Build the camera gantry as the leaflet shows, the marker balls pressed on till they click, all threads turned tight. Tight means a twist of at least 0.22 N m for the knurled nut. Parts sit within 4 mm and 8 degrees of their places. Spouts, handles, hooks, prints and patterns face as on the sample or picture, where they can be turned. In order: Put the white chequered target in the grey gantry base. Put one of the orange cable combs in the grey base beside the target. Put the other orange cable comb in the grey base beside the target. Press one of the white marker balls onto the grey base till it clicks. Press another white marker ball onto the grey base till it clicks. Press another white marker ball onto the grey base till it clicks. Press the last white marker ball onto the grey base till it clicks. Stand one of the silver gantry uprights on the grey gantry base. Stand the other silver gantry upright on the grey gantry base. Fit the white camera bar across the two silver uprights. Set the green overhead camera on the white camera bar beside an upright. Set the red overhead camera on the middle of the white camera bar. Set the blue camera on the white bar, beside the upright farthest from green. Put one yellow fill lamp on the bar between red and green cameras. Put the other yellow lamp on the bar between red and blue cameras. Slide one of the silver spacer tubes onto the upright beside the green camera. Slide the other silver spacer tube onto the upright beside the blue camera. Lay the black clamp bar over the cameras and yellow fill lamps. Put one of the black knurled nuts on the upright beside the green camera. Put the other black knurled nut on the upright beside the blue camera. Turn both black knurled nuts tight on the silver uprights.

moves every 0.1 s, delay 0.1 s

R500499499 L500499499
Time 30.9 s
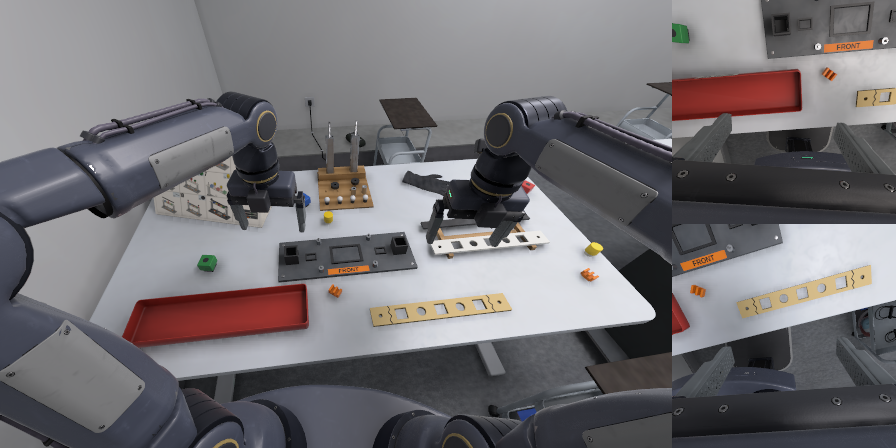C548 R556602334500600500600500495110e576537259 L463606346500600500600500495110e427537277 E503548

R500500499 L500500499
Re500496501 Le500496501
Re500491501 Le500491502
Re500486502 Le501487503
Re500484503 Le501484503
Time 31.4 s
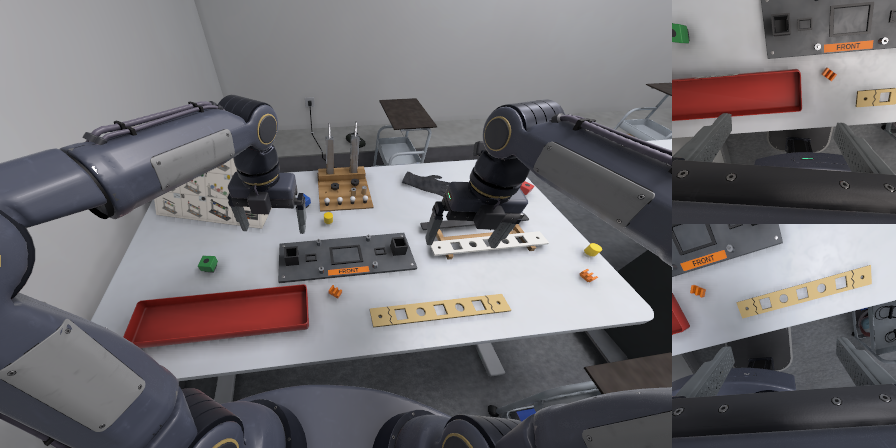C548 R556604334500600500600500495110e576536259 L463607346500600500600500495110e427536277 E503548

Re501482504 Le501483504
Re501482504 Le501482505
Re500482504 Le502483505
Re500483504 Le502484505
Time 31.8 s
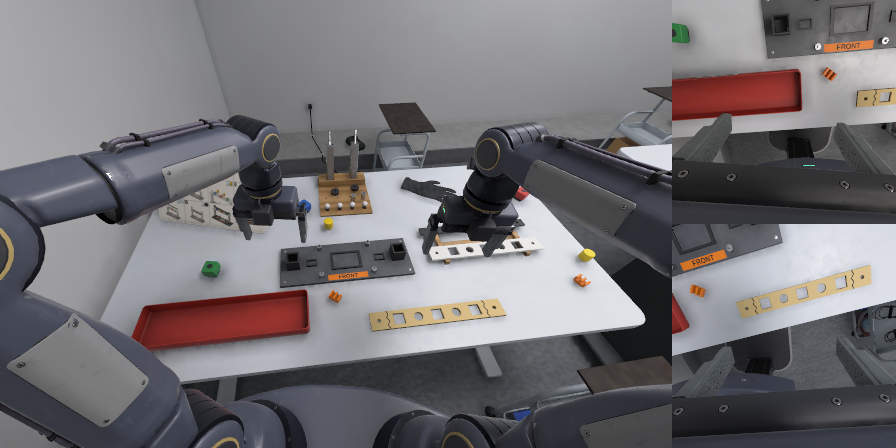C548 R556612334500600500600500495110e577537260 L463616346500600500600500495110e427537279 E503548

Re501486504 Le501486504
R500499499e501489503 L499499499e501489503
Re500493502 Le501493502
hold
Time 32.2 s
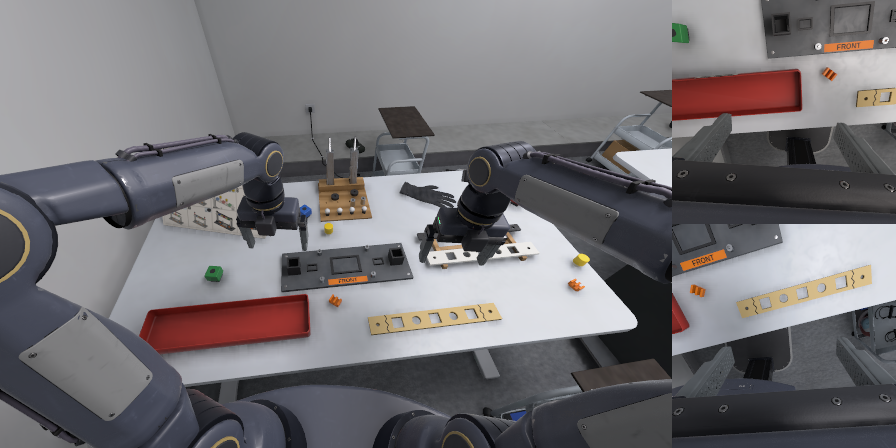C548 R556619334500600500600500495110e577538262 L463623346500600500600500495110e428537281 E503548

hold
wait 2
E498507
E493524
L500499499 E487541
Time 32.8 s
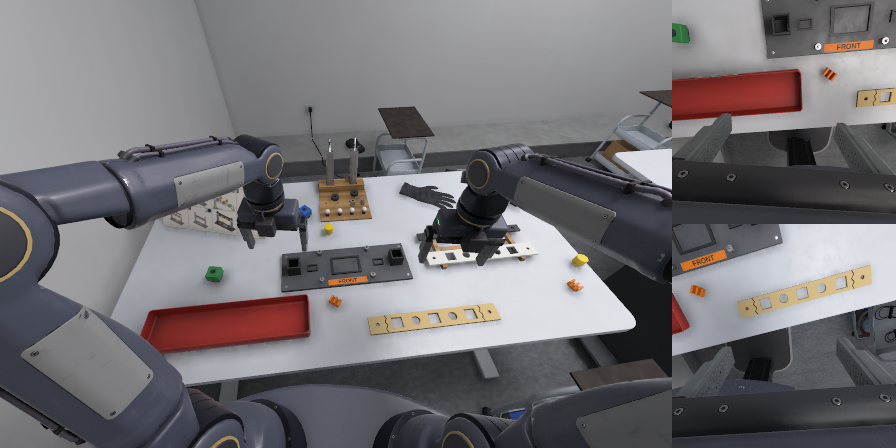C548 R556619334500600500600500495110e577537262 L463623346500600500600500495110e428537281 E503548

E487543
hold
hold
hold
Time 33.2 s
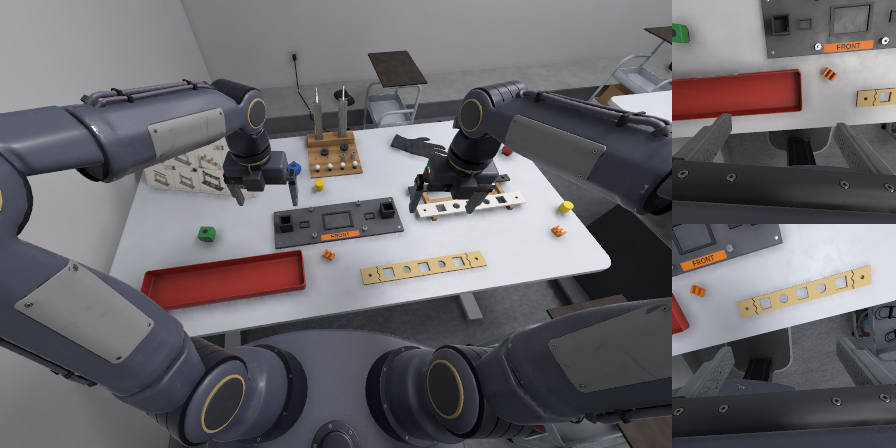C557 R551617338500600500600500499110e575535267 L458621346500600500600500500110e426535280 E501556

hold
hold
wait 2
R507503499 L504507499500507500460
R516507499 L507515500500514500460
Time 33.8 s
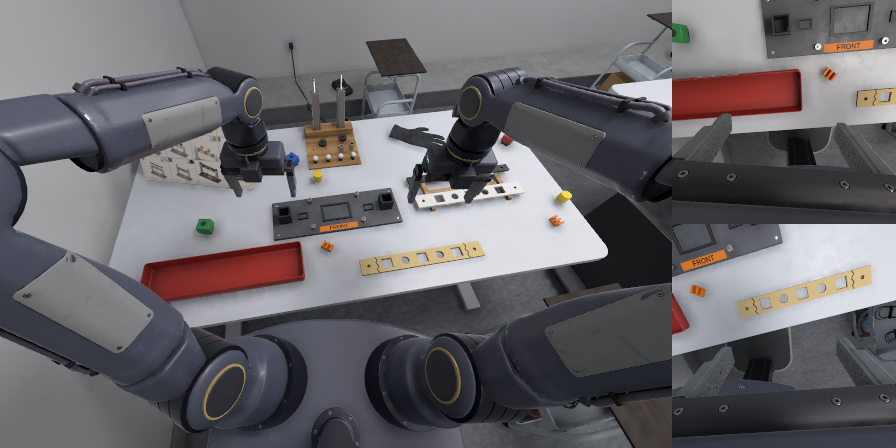C558 R550616339500600500600500500110e575535269 L457620346500600500600500500110e425534279 E500558

R525510499 L509519501500517500460
R531513499 L510519501500518500500
R533514499 L510520501501519500460
R530513499 L510520501501519500460
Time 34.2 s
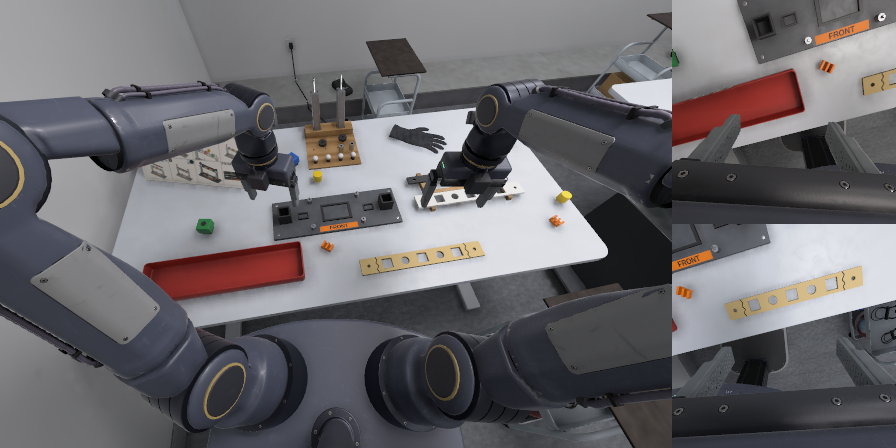C558 R560621339500600500600500500110e576535268 L460628347500600500597500477085e427536285 E500558

R523510499 L510520500500518500500
R516506498 L510520501500519500500
R507502499 L509519501500518500500
R502500499 L509519500500518500500
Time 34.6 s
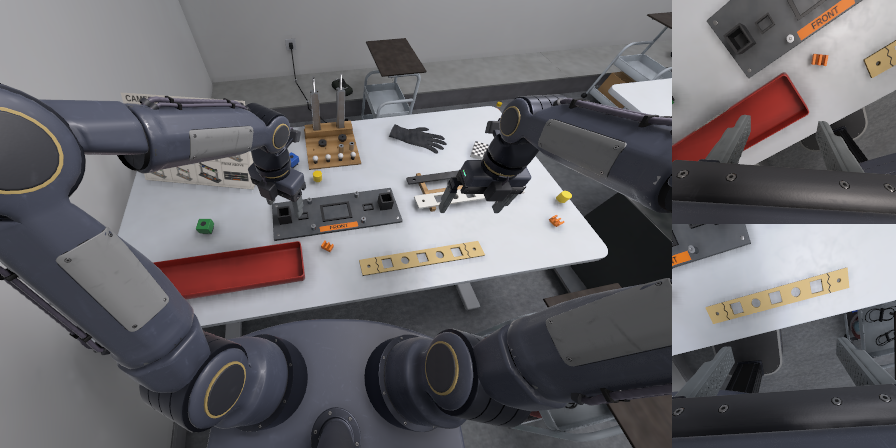C558 R570625339500600500600500500110e577535268 L464636347500600500588500453070e429538291 E500558

L509520500500519499500
L509520501500518499500
L510519501501518500500
L510520501501518500500
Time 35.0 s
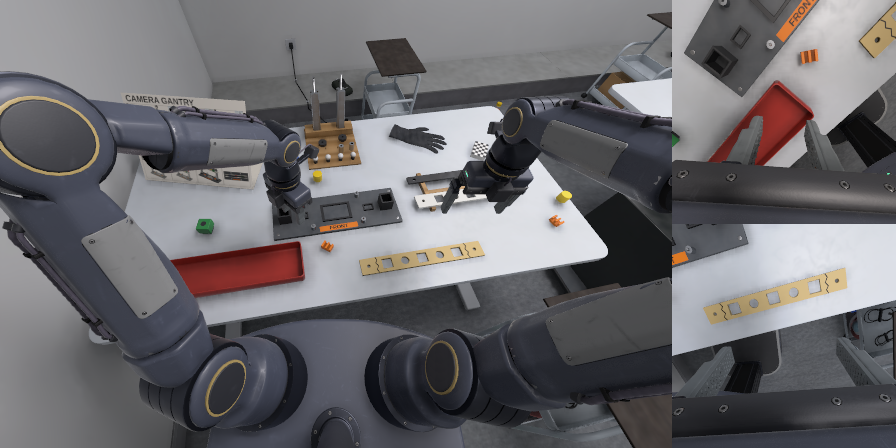C558 R571626339500600500600500500110e577535268 L469646348500600500569500428045e431541298 E500558

L509520501500518500500
L509520501500519500500
L510519501500518500500
L510519501500518500500
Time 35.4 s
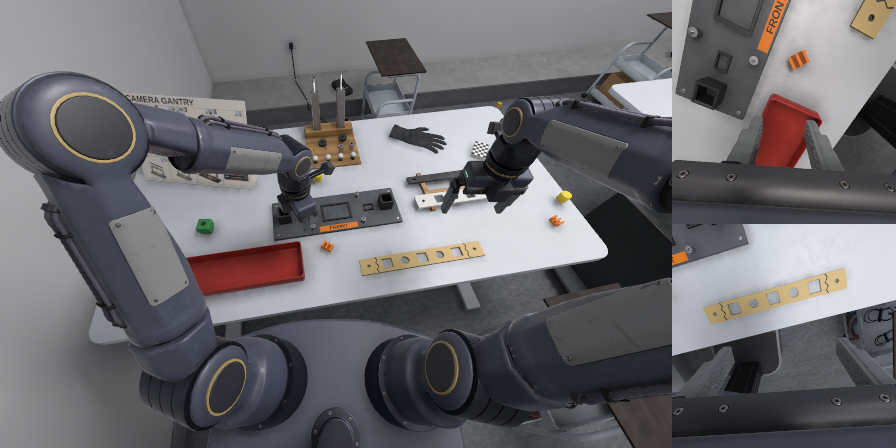C558 R571626339500600500600500500110e577535268 L473655349500600500546500411045e433545305 E500558

L509519501501518500500
L509520501501519499500
L510520500500519499500
L510520501500518500500
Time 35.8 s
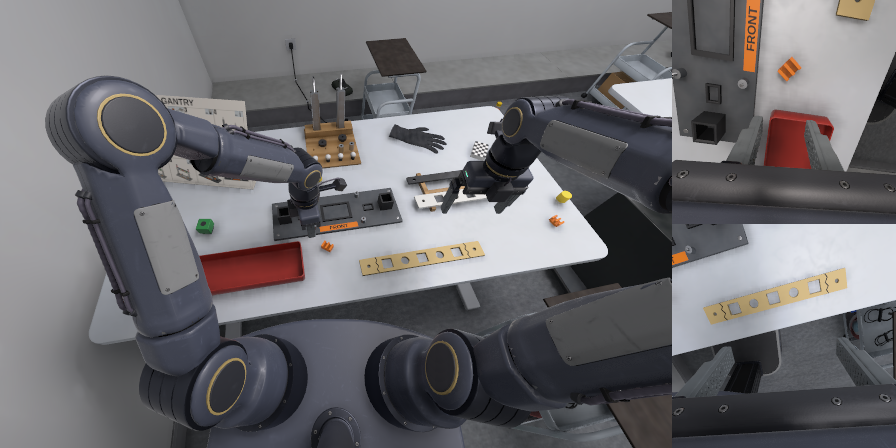C558 R571626339500600500600500500110e577535268 L477663350500600500524500403045e436550312 E500558

L509519501500518500500
L509519501500518500500
L509520501501518500500
L510520500501518500500
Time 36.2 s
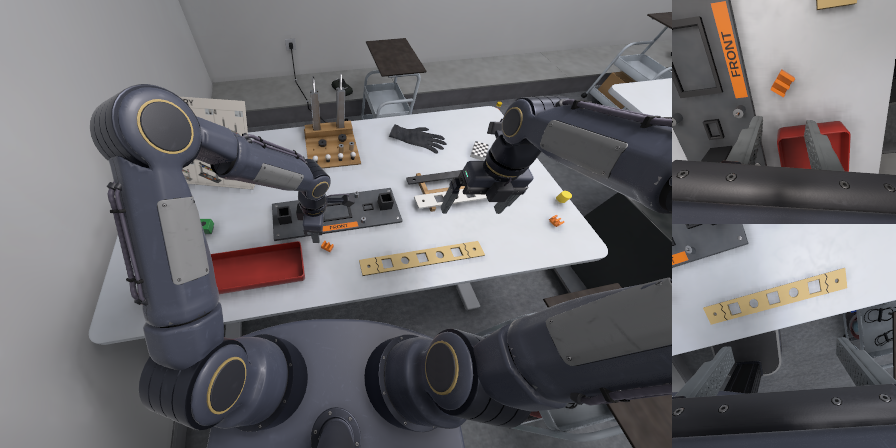C558 R571626339500600500600500500110e577535268 L482672351500600500496500400045e439557319 E500558

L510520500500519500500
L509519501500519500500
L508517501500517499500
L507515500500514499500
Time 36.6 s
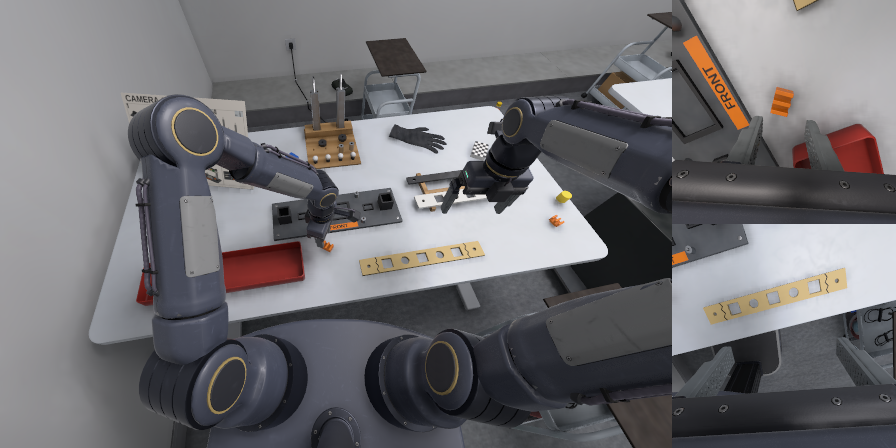C558 R571626339500600500600500500110e577535268 L486681351500600500468500405045e442564325 E500558

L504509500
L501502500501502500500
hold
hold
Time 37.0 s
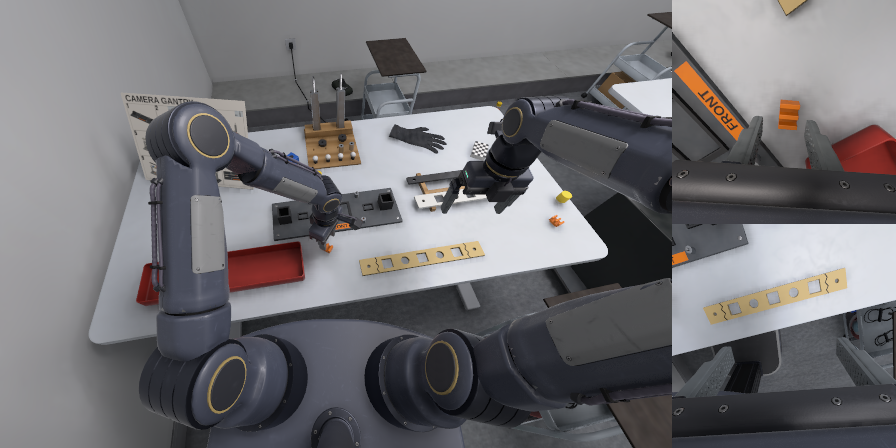C558 R571626339500600500600500500110e577535267 L489686352500600500453500412045e444568328 E500558

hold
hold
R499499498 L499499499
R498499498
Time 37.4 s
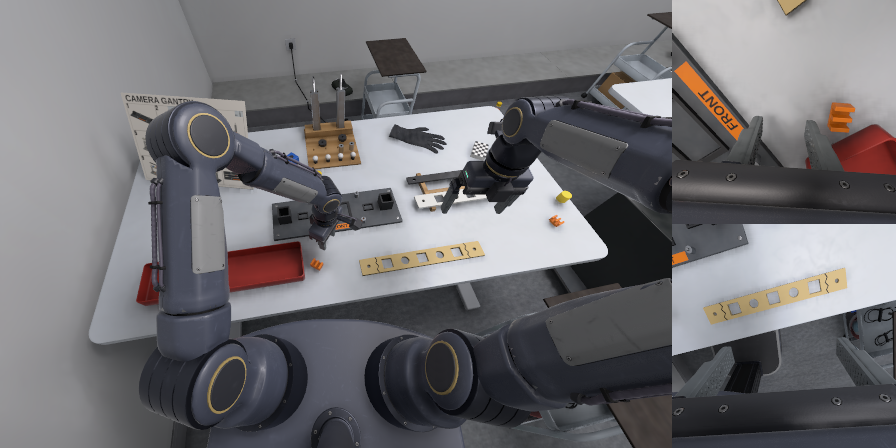C558 R571626339500600500600500500110e577535268 L489686352500600500453501412045e444568328 E500558

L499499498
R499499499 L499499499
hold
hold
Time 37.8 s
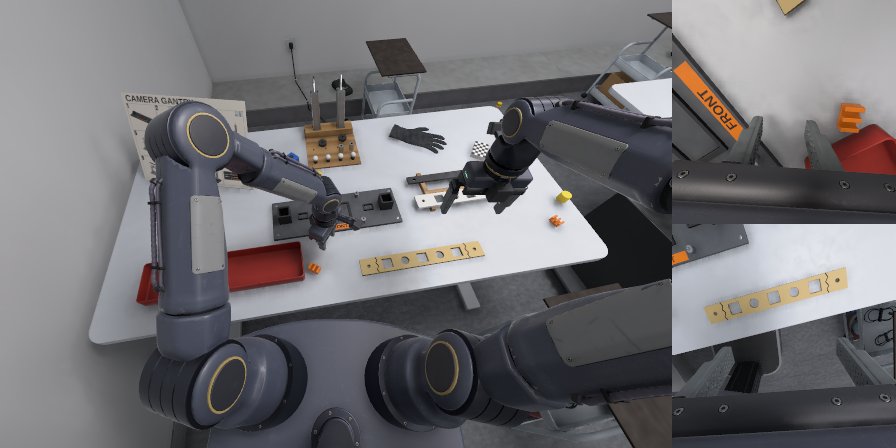C558 R571626339500600500600500500110e577535267 L488686352500600500453501412045e444567327 E500558

L494499488
L487499476
L481500467
L479500462499501500500
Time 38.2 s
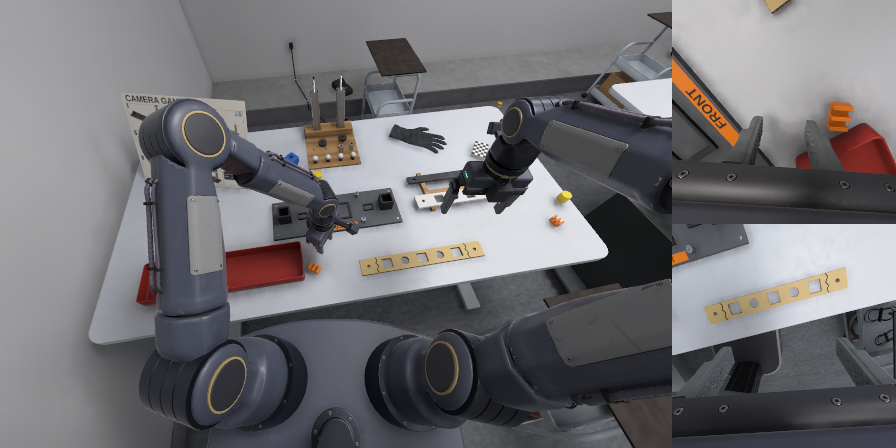C558 R571626339500600500600500500110e576535267 L486686347500600500453501412045e443565326 E500558

L482499468
L487499477
L493500487
hold
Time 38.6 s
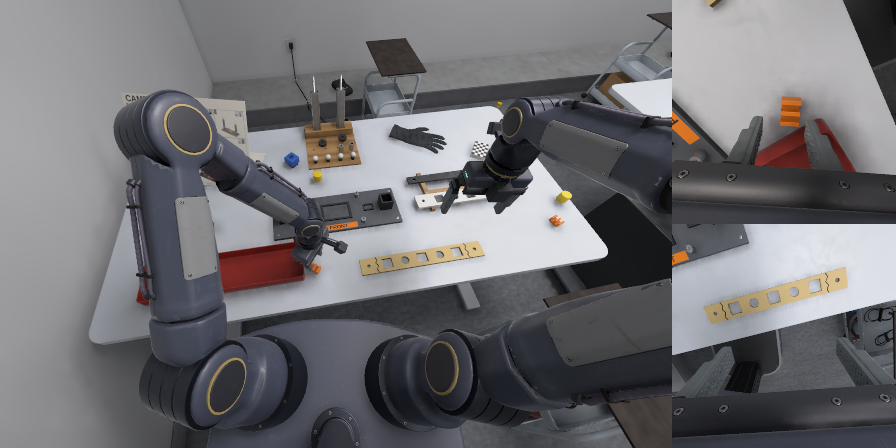C558 R571626339500600500600500500110e577535268 L479686334500600500452500412045e442559321 E500558

hold
hold
L502509499500499500500
L504519498501498501500
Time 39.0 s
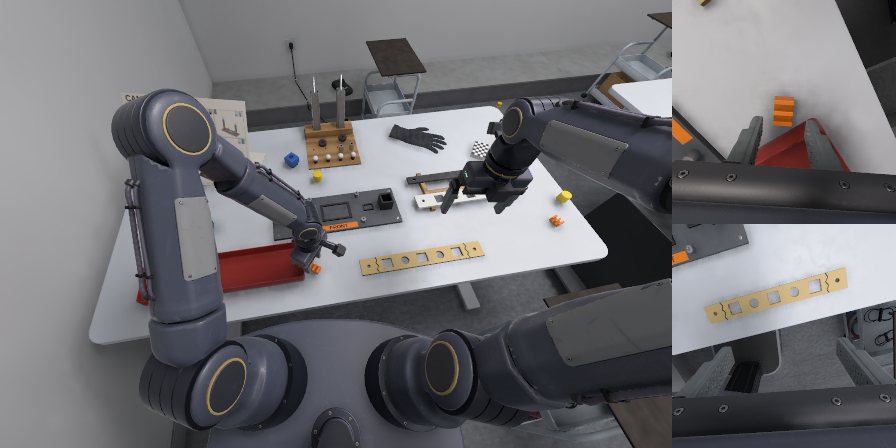C558 R571626339500600500600500500110e577535268 L478686333500600500452500412045e442559321 E500558

L503521498
L501518499
L499511499
hold
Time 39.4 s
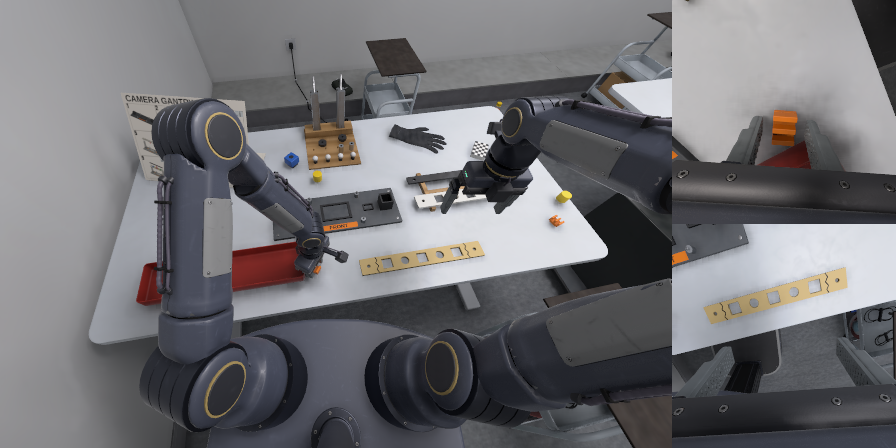C558 R571626339500600500600500500110e576535267 L479695332499600500454500411045e449564325 E500558

hold
hold
L500500500500500500466
hold
hold
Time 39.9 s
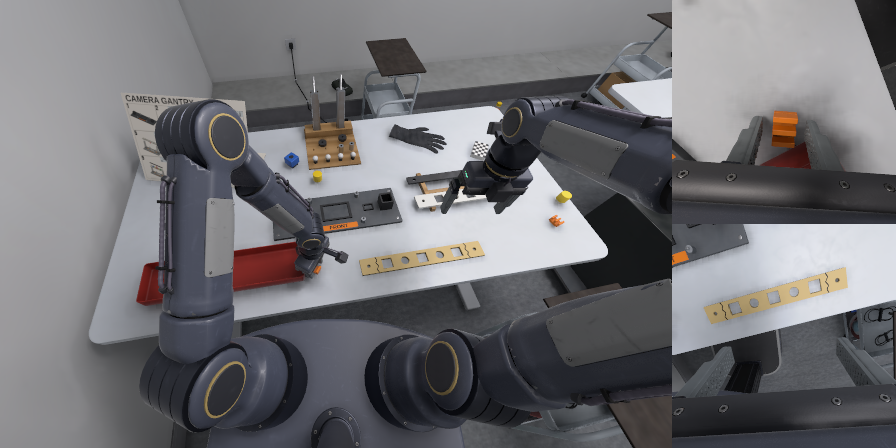C558 R571626339500600500600500500110e577535267 L479695333499600500454500411045e450565325 E500558

hold
hold
hold
hold
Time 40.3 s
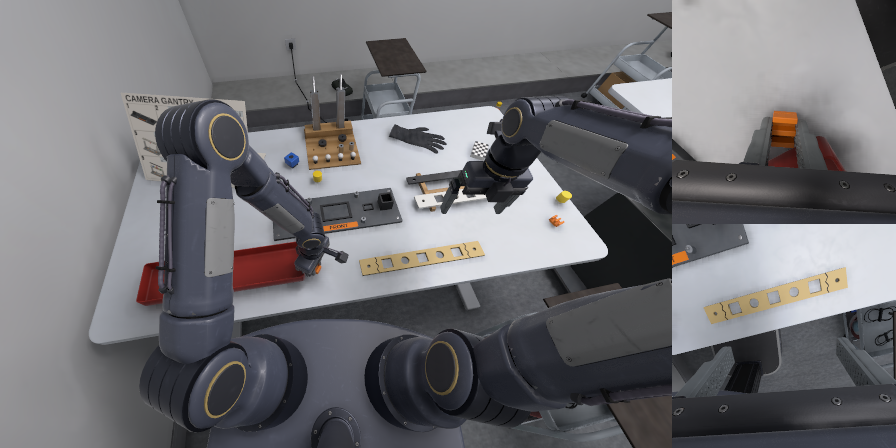C558 R571626339500600500600500500110e576535267 L479695333499600500454500411024e450565326 E500558

hold
R506507503500503500464 L499488499
R513517509500506500500 L499476499500500499500
R521527515501510500500 L500465500
R525533518501512500500 L500462499
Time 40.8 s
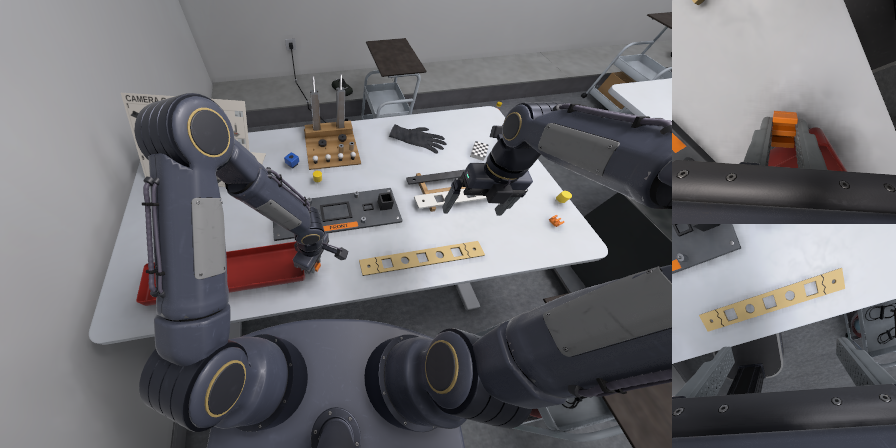C558 R575631342500600500600500494110e577536271 L479689333500600500454500411024e446561323 E500558

R527536519500513500500 L500467499
R528538520500514499500 L499476499
R528537520501514499500 L499488499
R529537520501514499500
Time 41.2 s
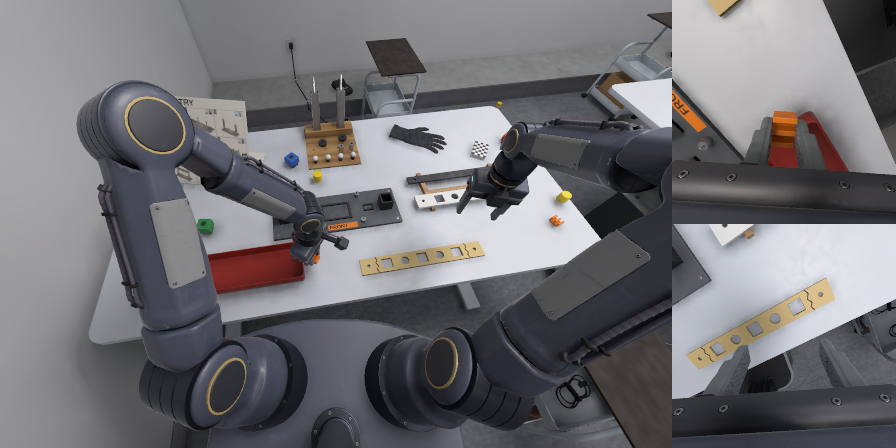C558 R587647351500600499597500474074e581542285 L479676333500600500454500411024e438553316 E500558

R529537520501514500500
R529538521501514500500
R528537520501514500500
R527536520501513499500
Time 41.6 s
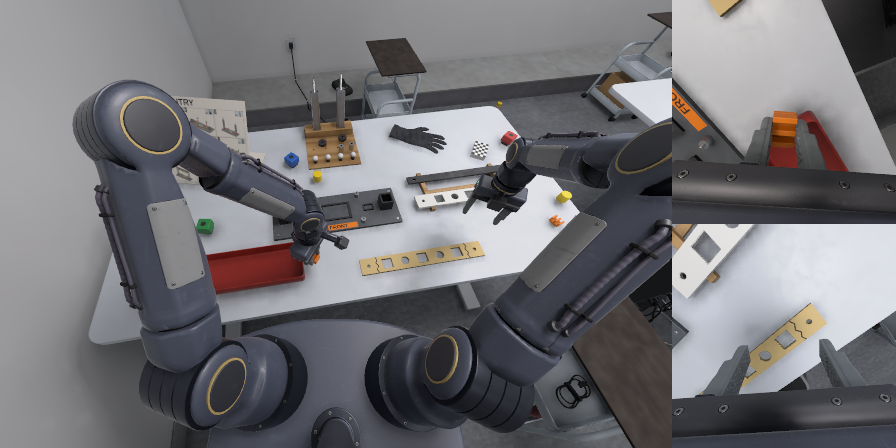C558 R600664360500600500589500454074e586552300 L479676332500600500454500411024e437553315 E500558

R527535519501513499500
R525533518500512500500
R519525514500510500500
R513516509501507499500
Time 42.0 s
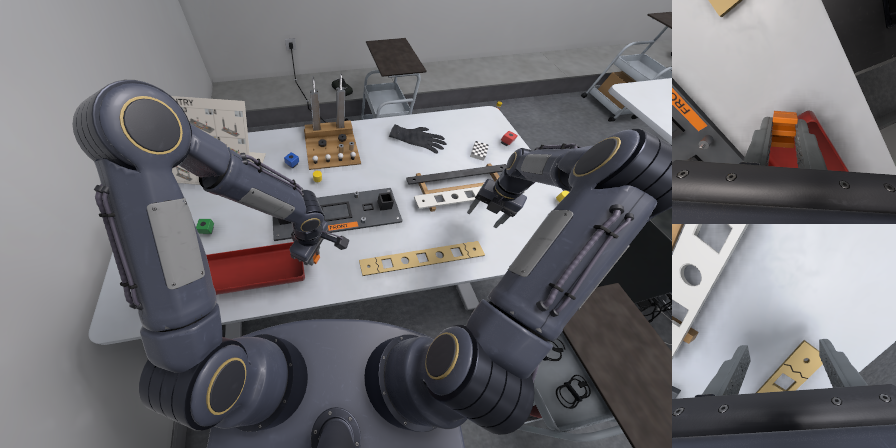C558 R611679368500600499579500438074e590567312 L479676332500600500454500411024e437553315 E500558

R506507504
hold
R499499499500500500500
hold
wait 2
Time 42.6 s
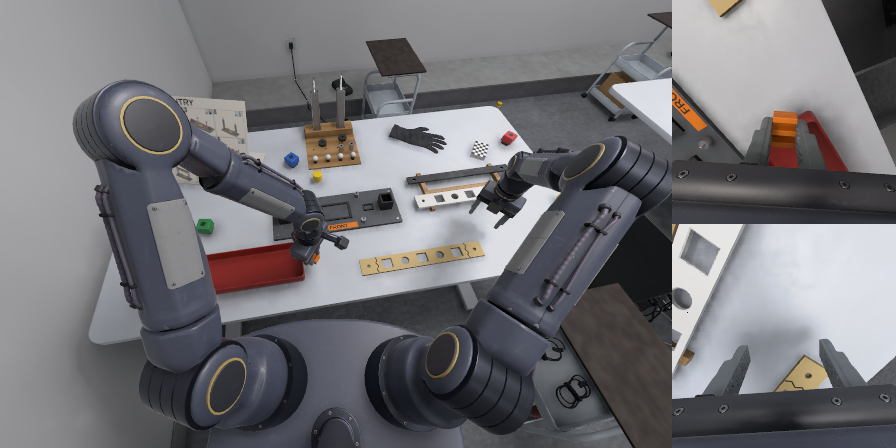C558 R613683370500600500576500435074e592572315 L479676332500600500454500411024e437553315 E500558

B503496502
B509488506
B516480510
B522472514
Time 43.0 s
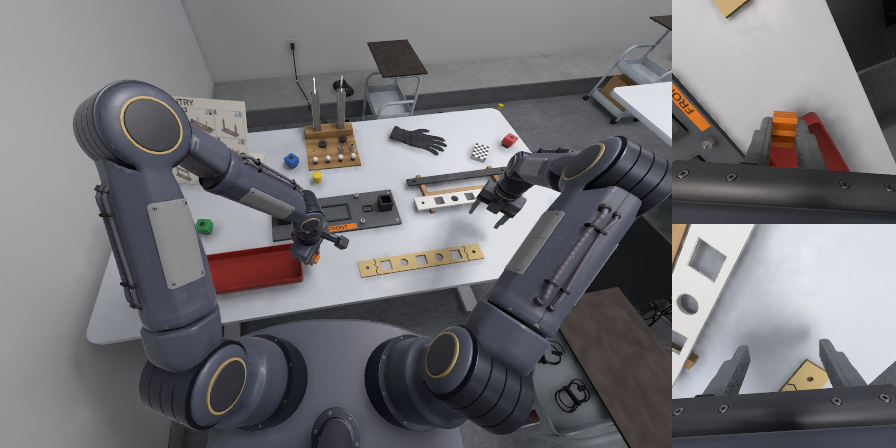C558 R614682371501600500576500435074e592572314 L480676333500600500454500411024e437553315 E500558

B527465517
B532459521
B536455523
B539451525
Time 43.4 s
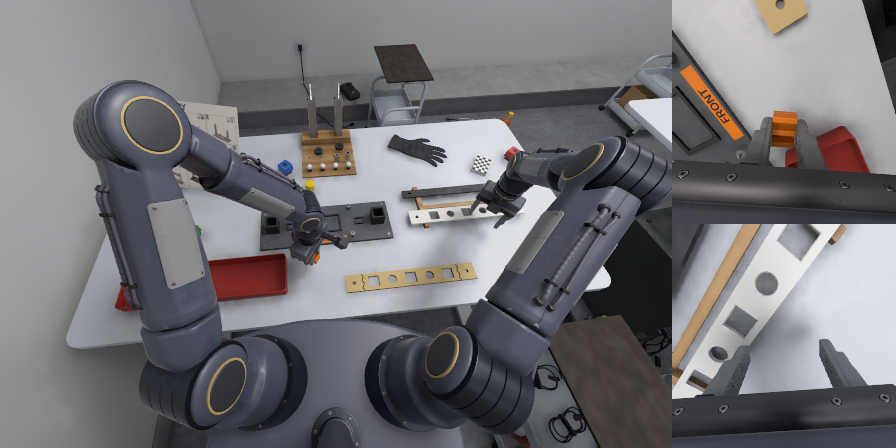C558 R613682371500600500576500435074e590572312 L479676333500600500454500411024e436553314 E500558

B542448527
B542448527
B543447527
B540450525
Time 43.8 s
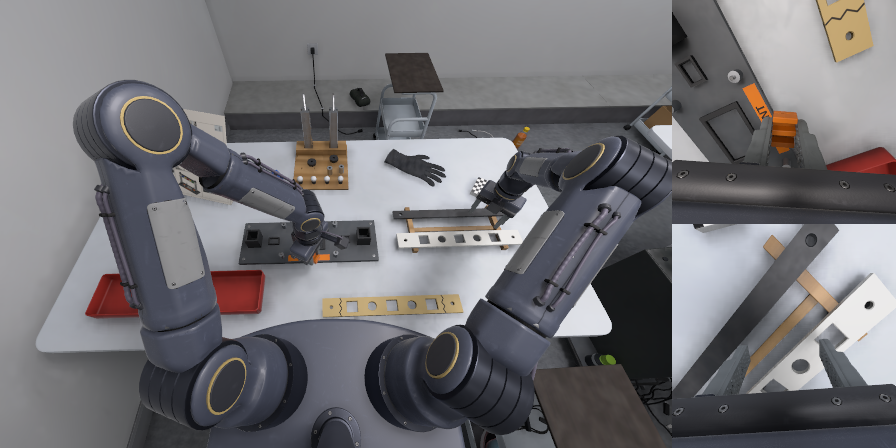C558 R613683370500600500576500435074e589572312 L479676332500600500454500411024e435553313 E500558

L498499498500500499500 B538451525
B534456523
B530461520
B527466517
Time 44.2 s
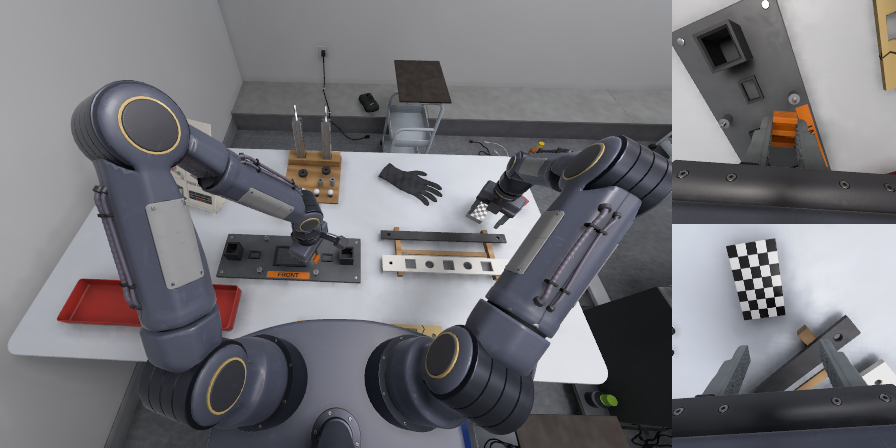C558 R613682370500600500576500435074e590572312 L479676332501600500454500411024e435553314 E500558

B521474513
B514482509
B508490506
hold
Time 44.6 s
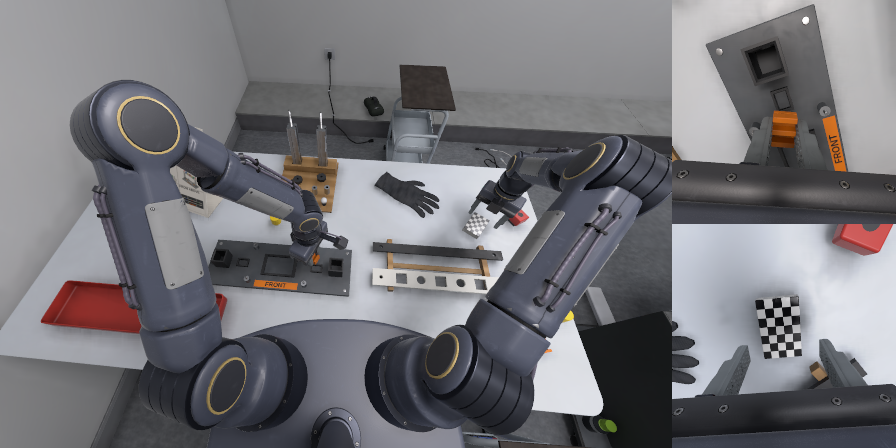C558 R613683370500600500576500435074e591572314 L479676332501600500454500411024e436553314 E500558

hold
hold
hold
hold
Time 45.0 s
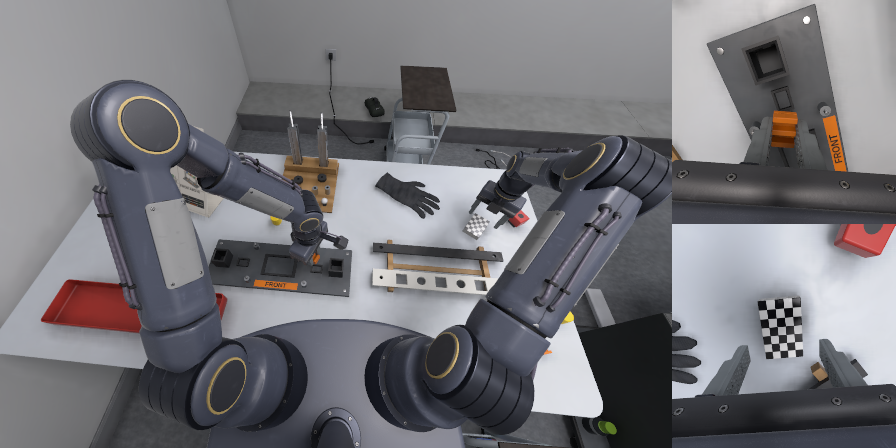C558 R613682370500600500576500435074e592572315 L479676332501600500454500411024e437553315 E500558

hold
hold
R499504500
R498509500
R498510500
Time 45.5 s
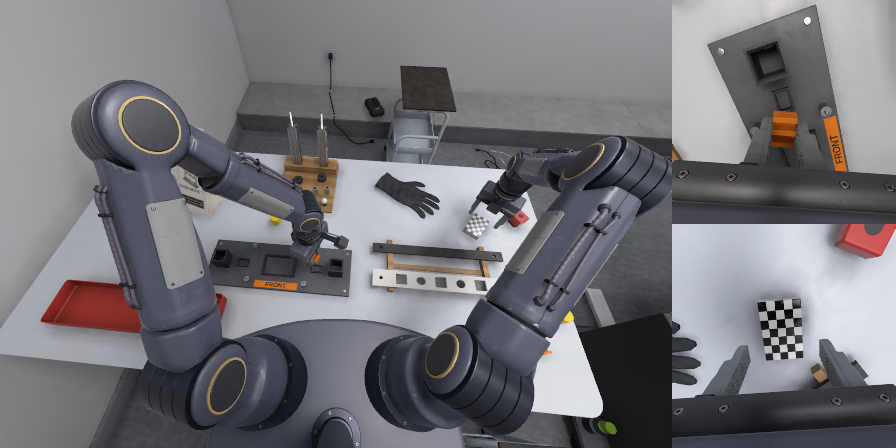C558 R613683370500600500576500435074e592573315 L479676332501600500454500411024e437553315 E500558

R499507500
R499503500
R499500500
hold
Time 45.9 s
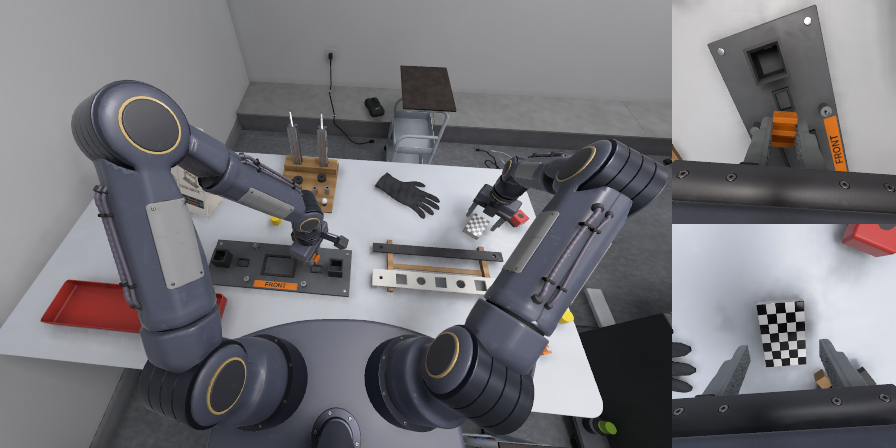C558 R613687371500600500576500435074e592575316 L479676332501600500454500411024e437553315 E500558

hold
R501508501
R503518502
R502521501
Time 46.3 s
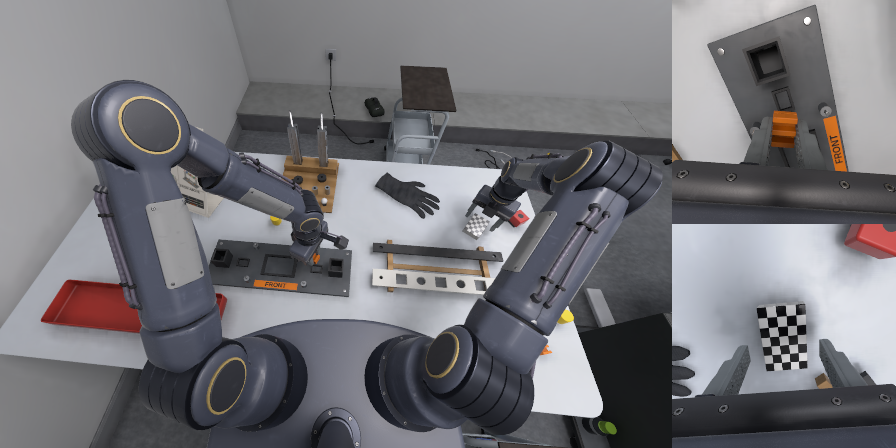C558 R614690371500600500576500435074e592576317 L479676332501600500454500411024e437553315 E500558

R500517500500500500500
R499510499
hold
hold
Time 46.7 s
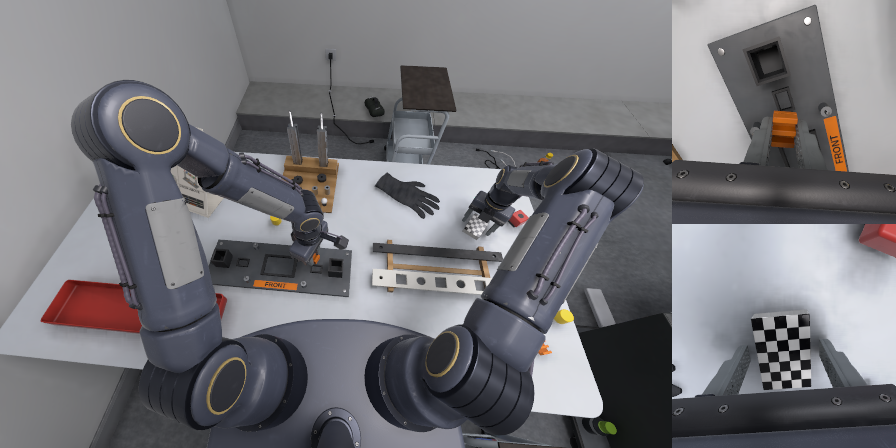C558 R614696372500600500576500435074e593582320 L479676332501600500454500411024e437553315 E500558

hold
hold
R499499499500500500466
hold
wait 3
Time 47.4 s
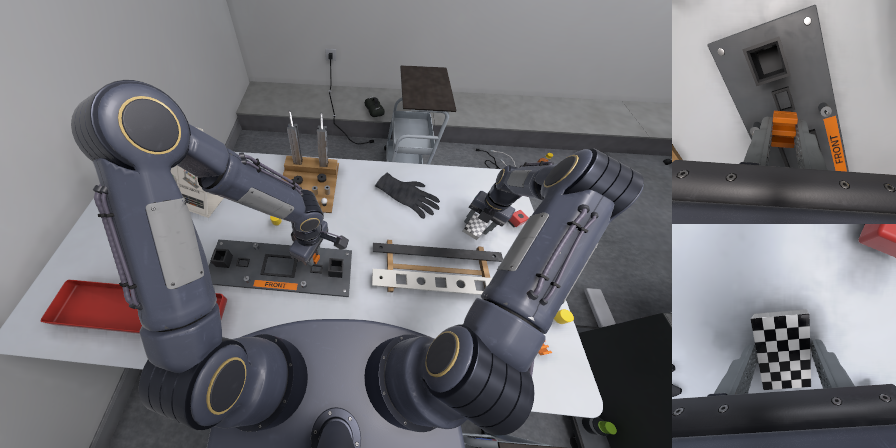C558 R614696372500600500576500435053e593582320 L479676332501600500454500411024e437553315 E500558

hold
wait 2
R495488498500498500500 L488500496500498500500
R489476497500496500500 L475500492500495500500
R477467495500492500500 L461499489500493500500
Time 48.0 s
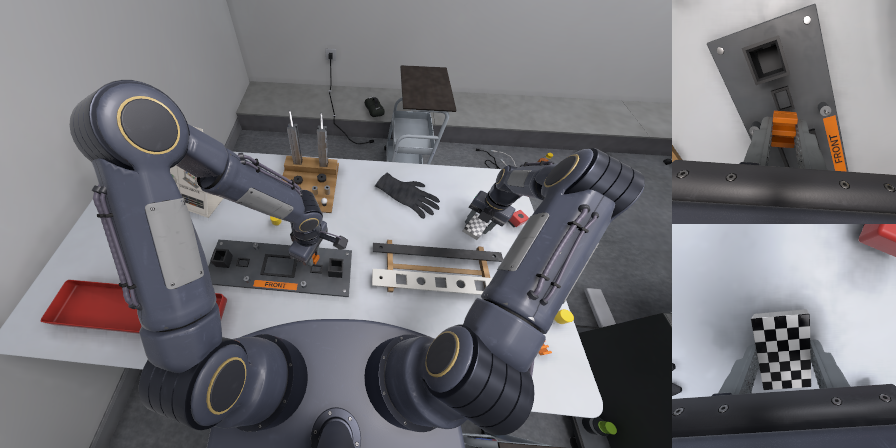C558 R613695371500600500577500436053e592581319 L477676332501600500455500411024e436553314 E500558

R467465492500488500500 L453499487500491500500
R461472491500485500500 L450500486500490500500
R458482490500484500500 L449500485500490500500
R455491489500483500500 L449500485500490501500
